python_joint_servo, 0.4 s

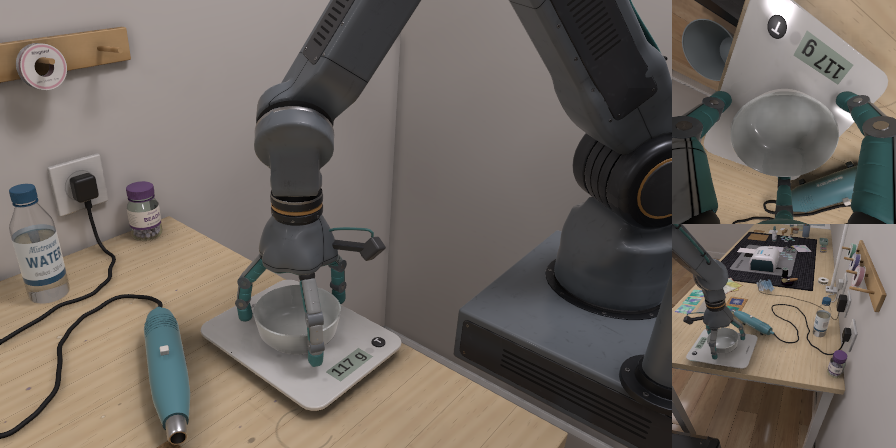R joints -53 30 117 -10 38 -47, 318 346 43, 0 0 -100, 0 100 0, 128, tips 0 -72 147, 62 36 147, -62 36 147. Torso joints 403. Camera -124 766 500, 59 -66 -47, -74 -67 1
arm.servo_j([-0.929, 0.527, 2.041, -0.172, 0.666, -0.812])
arm.gripper.move(0.128)
arm.move_thumb(0.000, -0.072, 0.147)
arm.move_index(0.062, 0.036, 0.147)
arm.move_middle(-0.062, 0.036, 0.147)
torso.move(0.403)

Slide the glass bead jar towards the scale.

arm.servo_j([-0.921, 0.464, 2.004, -0.204, 0.783, -0.853])
arm.gripper.move(0.103)
arm.move_thumb(0.000, -0.059, 0.147)
arm.move_index(0.051, 0.029, 0.147)
arm.move_middle(-0.051, 0.029, 0.147)
